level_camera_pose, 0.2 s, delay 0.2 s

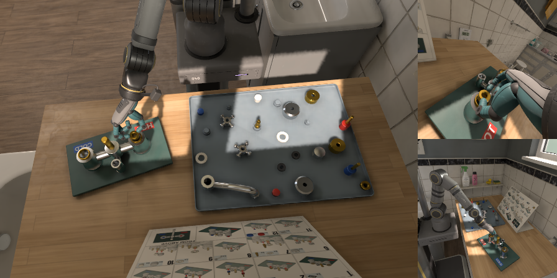R -232 666 319, 20 93 -32, -85 0 -52, 11, tips 15 22 91, 14 55 92, 5 37 57. Base. Camera 1600, -3 91 41, 100 3 0
R442667330520593468415500448011t500500500i500500500m500500500 B500500500

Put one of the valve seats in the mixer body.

R442669330519593468415500448008t499501500i501497498
